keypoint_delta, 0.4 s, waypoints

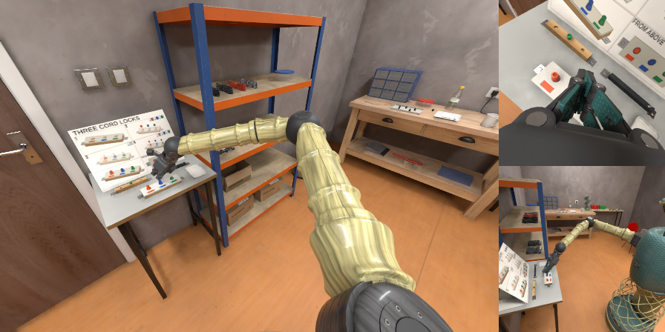R -430 533 700, -62 75 23, 36 0 93, 0. Camera 605, 0 57 82, 100 0 0

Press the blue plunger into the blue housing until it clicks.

R500510501497500495501500504
